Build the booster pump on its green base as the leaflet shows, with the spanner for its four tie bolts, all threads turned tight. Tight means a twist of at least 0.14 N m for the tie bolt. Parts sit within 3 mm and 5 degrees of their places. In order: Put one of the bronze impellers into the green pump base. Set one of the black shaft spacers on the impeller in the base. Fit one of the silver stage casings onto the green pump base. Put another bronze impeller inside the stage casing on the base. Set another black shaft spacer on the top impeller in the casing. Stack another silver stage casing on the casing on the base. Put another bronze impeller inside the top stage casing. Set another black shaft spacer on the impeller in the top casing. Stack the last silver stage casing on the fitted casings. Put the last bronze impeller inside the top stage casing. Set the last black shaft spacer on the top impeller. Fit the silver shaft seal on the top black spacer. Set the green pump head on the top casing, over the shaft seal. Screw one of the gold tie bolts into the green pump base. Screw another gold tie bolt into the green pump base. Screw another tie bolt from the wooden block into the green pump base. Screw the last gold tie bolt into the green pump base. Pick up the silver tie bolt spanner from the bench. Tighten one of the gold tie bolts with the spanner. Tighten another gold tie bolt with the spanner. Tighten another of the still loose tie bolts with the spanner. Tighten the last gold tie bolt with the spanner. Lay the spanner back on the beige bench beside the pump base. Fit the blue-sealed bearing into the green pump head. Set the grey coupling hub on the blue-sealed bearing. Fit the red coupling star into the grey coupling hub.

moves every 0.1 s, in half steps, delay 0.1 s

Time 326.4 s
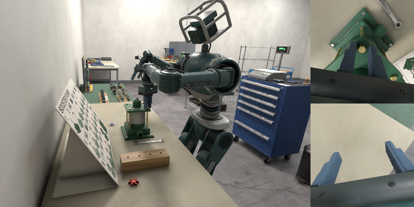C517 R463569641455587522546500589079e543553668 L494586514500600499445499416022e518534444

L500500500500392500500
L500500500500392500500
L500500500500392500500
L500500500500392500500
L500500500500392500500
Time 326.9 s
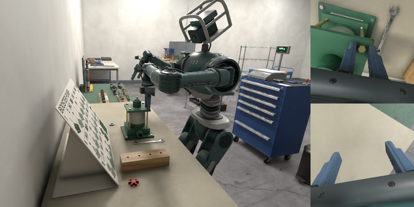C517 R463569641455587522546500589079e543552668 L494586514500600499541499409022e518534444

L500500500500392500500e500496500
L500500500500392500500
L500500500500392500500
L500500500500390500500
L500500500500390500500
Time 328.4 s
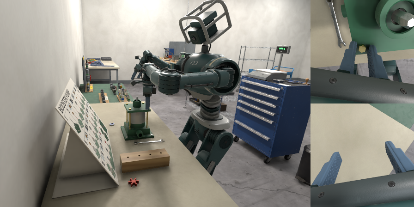C517 R463569641455587522545500589079e542553668 L494586514499600498503502600022e518535444

L500500500500502500478
hold
hold
hold
L500500500502504499500
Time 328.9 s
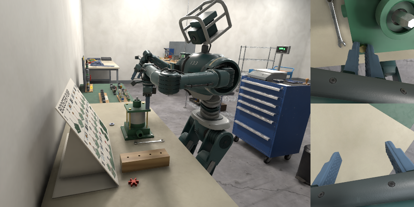C517 R463569641455587522546500589079e542553668 L494587514499600498504502600012e518535444

L500500500502530499500
L500500500500560500500
L500500500500584500500
L500500500500598500500
L500500500500604500500
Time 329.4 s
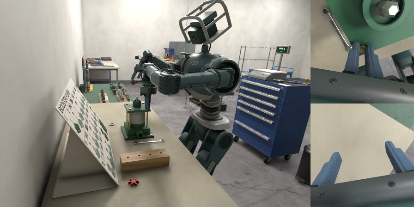C517 R463569641455587522546500589079e542553668 L494587514500600499542501591012e518536444

L500500500500604500500e501494497
L500500500500604500500
L500500500500604500500
L500500500500604500500
L500500500500606500500
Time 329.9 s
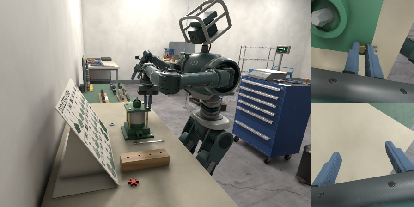C517 R463569641455587522545500589079e542553668 L494587514500600499599501517012e518535444

L500500500500606500500
L500500500499602498500e498492501
L500500500499592498500
L500500500500576500500
L500500500500544500500
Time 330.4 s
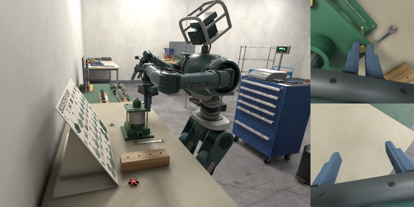C517 R463569641455587522546500589079e542554668 L494587514500600499572499431012e518535444

L500500500500516500500
hold
hold
L500500500500500500519
hold
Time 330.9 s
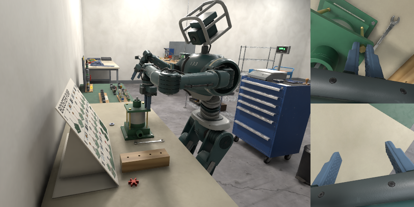C517 R463569641455587522546500589079e542553668 L494587514500600499557499418012e518535444

hold
hold
L499496498
L501482497
L504470489
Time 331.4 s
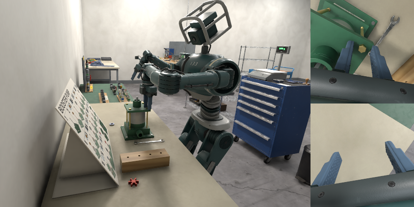C517 R463569641455587522546500589079e542553668 L494586514500600499557499418031e518535444

L517468463
L532474435
L542478417
L547480410
L547480410e579488425
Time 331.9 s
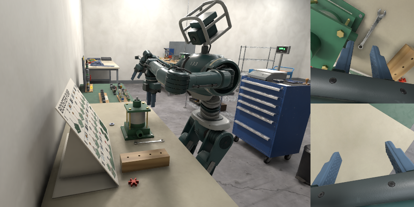C517 R463569641455587522545500589079e542554668 L500579501500600499557499418031e526532432

L547482410
L548482407
L548482407
L548480407
L547480410
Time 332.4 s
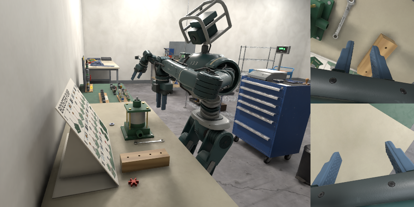C517 R463569641455587522545500589079e542553668 L513574477500600499557500418031e551531414

L544482413
L540484422
L529488441
L519492462
L509496482
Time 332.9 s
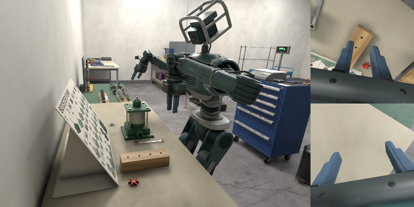C517 R463569641455587522545500589079e542553668 L525569456500600500557500418031e578531407

hold
L500500500
hold
R501500497500502500463
R507500483496508497500
R513502462493518495500e479464506
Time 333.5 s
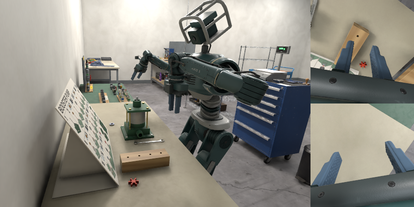C517 R463569641455587523546501589077e542553668 L526569453500600499557499418031e581531406

R521504434488530490500e456444506
R531506409484540486500e430438499
R534504398481546485500
R536504393480550483500
R537504390479550484500
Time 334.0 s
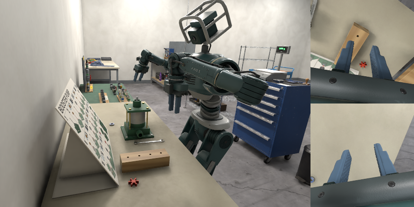C517 R470570622471593523570504571042e528539667 L526569453500600499557499418031e581531406

R537504390479548486500
R537504390479546488500
R535504387479546490500e431438451
R535502387479544493500e439438445
R533500386479540495500e443444443 L499500498502500499500
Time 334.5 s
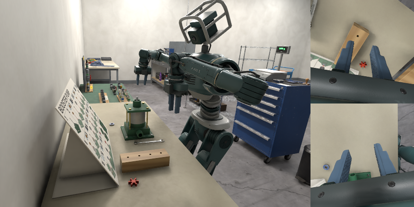C517 R480571593492599514594503534042e507520656 L526569453500600499557499418031e581531406

R531500387479536497500e447452437
R529500387480534501500e448454432 L500500500
R529498387481534503500e451456424
R528498386481532503500e454460416
R528498386480532505500e460462410
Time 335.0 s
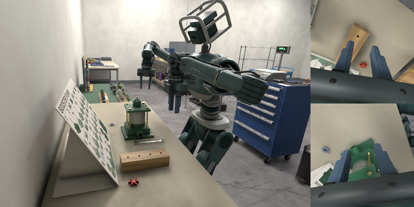C517 R489571564496600500600504499042e492506638 L526569453501600500557499418031e581531406

R528498386480532505500e466464405
R526496387479532503500e475466401
R526498385481532503500
R527498384482532504500
R526498387482530504500
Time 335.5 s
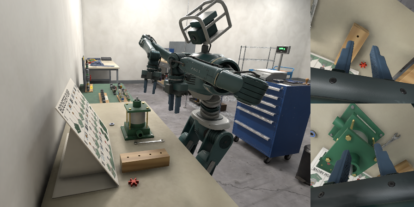C517 R496571534491599487595505469042e483496611 L526569453501600500557499418031e581531406

R526500387480532505500
R526508389479536506500e516478387
R523528397478540509500
R517550409479544512500
R511576432480546514500
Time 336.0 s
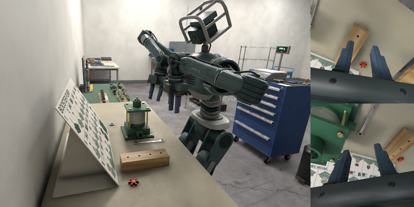C517 R503574506479595477579502439042e486491580 L526569453501600500557499418031e581531406

R503594456482546518500
R496602478485542519500
R494604492487538518500e498588423
R493600499487536515500e480624445
R494592501489534514500e476636465
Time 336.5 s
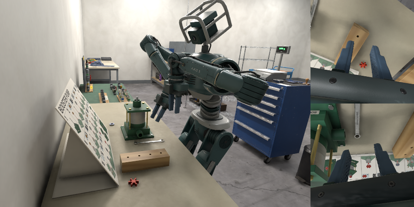C517 R504598495456587477549502413042e491503551 L526569453501600500557500418031e581531406

R496570502492526511500e486610480
R498544501495516507500e492576493
R498522501497508504500e498538496
Re498516501
hold
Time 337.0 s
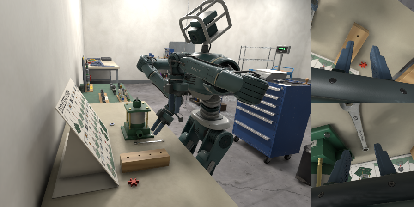C517 R503615496445582483530500404042e487528546 L526569453500600500557500418031e581531406

hold
R497512499e496518504
R492526497e491542509
R489536496e491554513 Le501492502
R489540496e494560514
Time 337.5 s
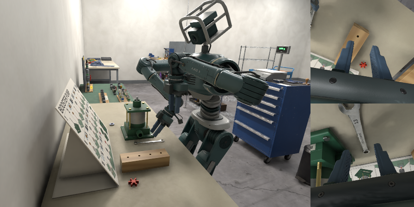C517 R502618496445582483529500404042e486533547 L526569453501600500557500418031e581531406

R489534496e495548513
R487526497e498534510
R487520497e495528513
R490518498e498526510
R495510498e500514504
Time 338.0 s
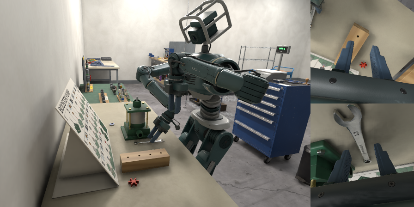C517 R499626495445582483530500404042e485545551 L526569453501600500557500418031e581530406

R497502499e499504503
hold
hold
R504486500501500502500
R511472504
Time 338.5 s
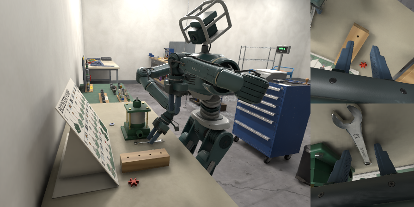C517 R498628495445582483530500405042e485547552 L526569453501600500557500418031e581530406

R518458505
R519454506
R516458505
R511470504
R505484502
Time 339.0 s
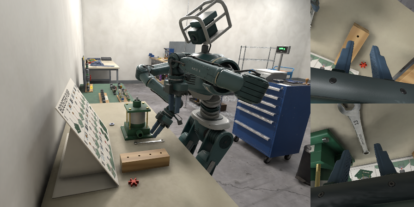C517 R502617496444581483530500405042e484542552 L526569453501600500557500418031e581530406

hold
hold
hold
R509502482501482497500
R517504467504462496500
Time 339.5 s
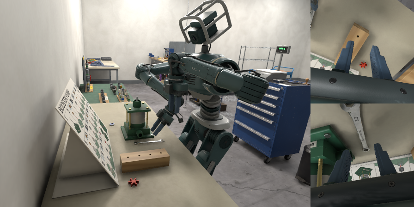C517 R503615496445581482531500405042e484541552 L526569453501600500557500418031e581530406

R521504461509446496500e499476498
R520502463512436496500e494466505
R516500474513432500500e493462508
R510500488515432504500
R506500495516434505500
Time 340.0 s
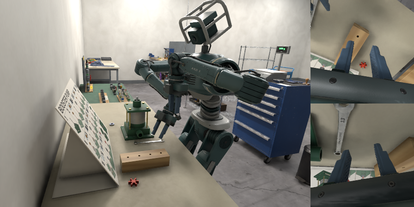C517 R508616487461585465576507435042e483534552 L526569453501600500557500418031e581530406

R506500499519434506500
R505500502518434509500e499456507
R505500502518434509500
R504500503518434509500
R504500503517434507500e500476509
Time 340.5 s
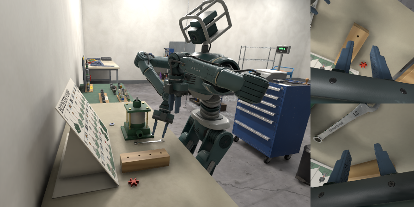C517 R510616487479589460598520493042e483524554 L526569453501600500557500418031e581530406

R504498503517434507500
R504498504518434509500e502484504
R504498504518432509500e500490504
R505500506518432509500
R501500506518432509500
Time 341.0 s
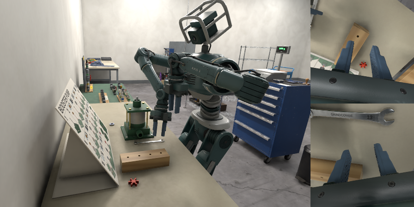C517 R511616488495594467581523554042e483518556 L526569453501600500557500418031e581530406

R503500505518432509500
R503500505518434509500
R502500508518434509500
R502500508517432507500
R501498506517432507500
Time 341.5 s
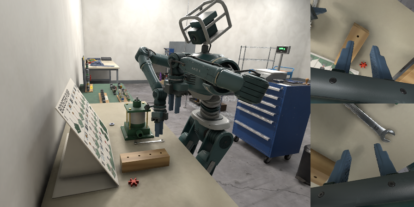C517 R511615490503598482533516593042e484517554 L526569453501600500557500418031e581530406

R499500507518432509500
R499498507518434509500
R499500507515446508500
R500500504510460506500
R499500503505478502500
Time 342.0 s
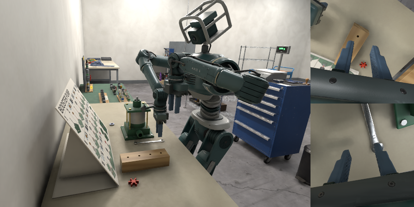C517 R511615492501600499477502597042e486520550 L526569453501600500557500418031e581530406

R500498500503492501500e498506501
hold
hold
R493516504
R485532510
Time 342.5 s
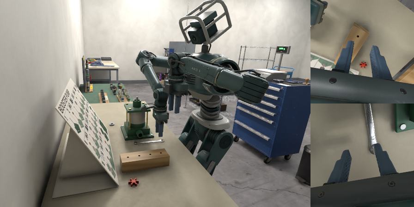C517 R511615492500600500470500595042e486521550 L526569453501600500557500418031e581530406

R480542514e487534513
R480544514498498501500e483544520
R487538513e487538515
R492528511
R495522509
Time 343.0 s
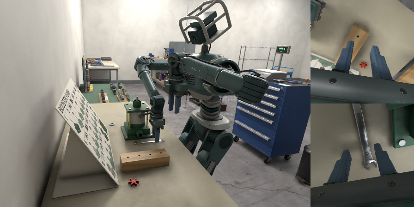C517 R507626495500600500470500595042e483530553 L526569453501600500557500418031e581530406

R495518509
R498512505
hold
hold
hold
R500500500500500500460
